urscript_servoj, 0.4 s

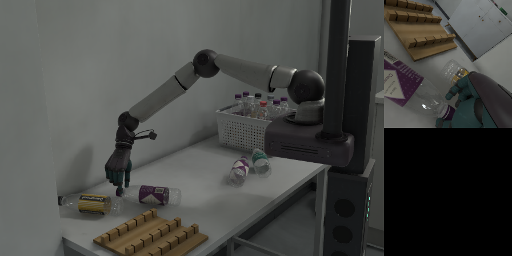R joints -2 80 27 52 12 54 -103, 615 259 801, 0 0 -100, -24 97 0, 22, tips 15 21 124, 15 73 125, 6 44 74, -10 40 66, -22 39 59. Torso joints 736. Base. Camera -303 1418 1453, 46 -84 -29, -88 -48 -2
servoj([-0.0419, 1.3956, 0.4778, 0.9035, 0.2162, 0.9423, -1.7962])
rq_move(196)
set_thumb([0.015, 0.021, 0.124])
set_index([0.015, 0.073, 0.125])
set_middle([0.006, 0.044, 0.074])
set_ring([-0.010, 0.040, 0.066])
set_little([-0.022, 0.039, 0.059])
set_torso([0.736])
set_base([0.000, 0.000, 0.0000])

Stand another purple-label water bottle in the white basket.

servoj([-0.0443, 1.4248, 0.4777, 0.8842, 0.2137, 0.9338, -1.8070])
rq_move(198)
set_thumb([0.015, 0.023, 0.124])
set_index([0.015, 0.070, 0.125])
set_middle([0.006, 0.043, 0.074])
set_little([-0.021, 0.039, 0.059])
